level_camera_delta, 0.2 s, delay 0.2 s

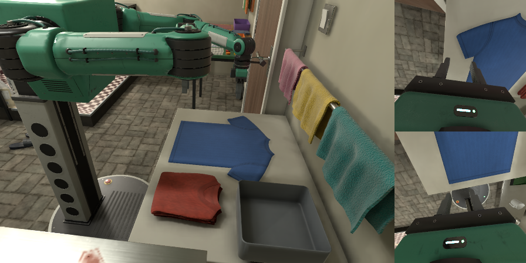R -38 382 901, -1 100 -6, -11 -6 -99, 44. L 200 445 1001, -1 100 -7, -10 -7 -99, 51. Base. Camera 571, 1 55 84, 100 -3 0

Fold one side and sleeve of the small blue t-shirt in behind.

R495570529499500500492 L517536498500500499489 B500500500
